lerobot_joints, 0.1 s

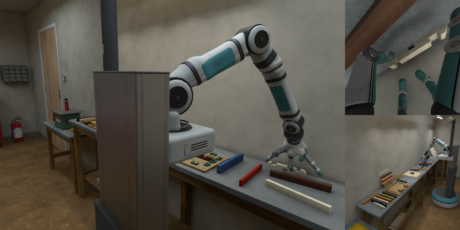R joints 19 52 95 66 15 -92, 709 -161 62, 49 9 -87, 85 15 50, 61, tips 0 -38 146, 112 -37 129, 22 31 146, -22 31 146, -112 -37 129. Torso joints 816. Base. Camera -370 -537 484, 62 76 -19, 78 -63 1
{"j1.pos": 19.2, "j2.pos": 52.1, "j3.pos": 94.9, "j4.pos": 66.4, "j5.pos": 15.4, "j6.pos": -91.7, "grip.pos": 38, "thumb_x.pos": 0.0, "thumb_y.pos": -38.3, "thumb_z.pos": 146.5, "index_x.pos": 112.5, "index_y.pos": -36.8, "index_z.pos": 129.0, "middle_x.pos": 22.4, "middle_y.pos": 31.0, "middle_z.pos": 146.2, "ring_x.pos": -22.4, "ring_y.pos": 31.0, "ring_z.pos": 146.3, "little_x.pos": -112.2, "little_y.pos": -36.5, "little_z.pos": 129.4, "t1.pos": 815.8, "forward.pos": 0.0, "left.pos": 0.0, "turn_left.pos": 0.0}

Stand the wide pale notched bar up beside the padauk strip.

{"j1.pos": 18.9, "j2.pos": 53.2, "j3.pos": 93.8, "j4.pos": 66.5, "j5.pos": 15.3, "j6.pos": -91.4, "grip.pos": 32, "thumb_x.pos": 0.0, "thumb_y.pos": -31.3, "thumb_z.pos": 146.5, "index_x.pos": 112.5, "index_y.pos": -36.9, "index_z.pos": 128.9, "middle_x.pos": 19.4, "middle_y.pos": 26.0, "middle_z.pos": 146.2, "ring_x.pos": -18.4, "ring_y.pos": 26.0, "ring_z.pos": 146.3, "little_x.pos": -112.1, "little_y.pos": -36.9, "little_z.pos": 129.3, "t1.pos": 815.8, "forward.pos": 0.0, "left.pos": 0.0, "turn_left.pos": 0.0}
